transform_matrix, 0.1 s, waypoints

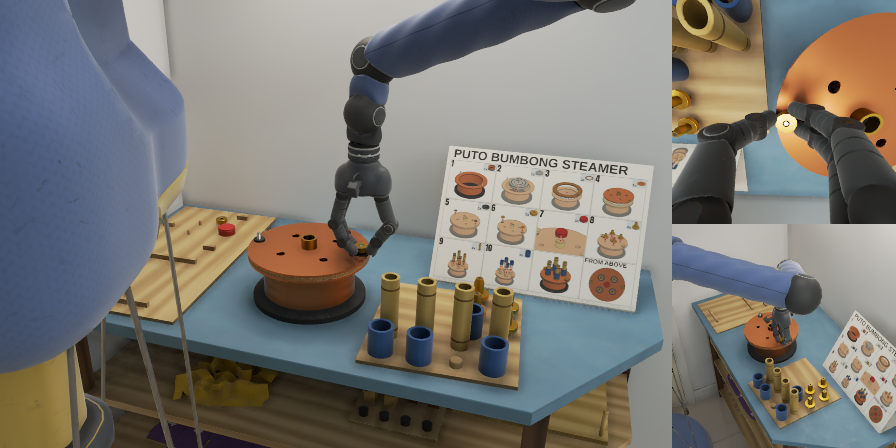R 560 -389 135, -1 0 -100, 26 97 0, 17, tips 0 -20 177, 15 14 177, -15 24 179. Base. Camera -616 -450 696, 91 9 -40, 10 -100 0
matrix: -0.966 0.257 -0.010 0.560 0.257 0.967 -0.002 -0.389 0.010 -0.005 -1.000 0.135; gripper: 0.017; thumb: 0.000 -0.020 0.177; index: 0.015 0.014 0.177; middle: -0.015 0.024 0.179
base: 0.000 0.000 0.000

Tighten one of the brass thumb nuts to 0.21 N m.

matrix: -0.993 0.120 -0.004 0.564 0.120 0.993 -0.008 -0.390 0.003 -0.008 -1.000 0.138; gripper: 0.021; thumb: 0.000 -0.023 0.176; index: 0.015 0.017 0.176; middle: -0.015 0.027 0.179
